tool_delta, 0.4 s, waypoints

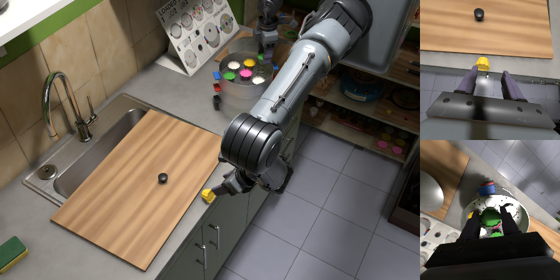R 184 913 1225, 0 100 1, 23 1 -97, 44. L 25 1052 763, -49 80 35, 58 0 81, 53. Base. Camera 1138, -1 74 67, 100 1 0

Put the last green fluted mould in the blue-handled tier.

R500500505500500500490 L485479527500502499500 B500500500
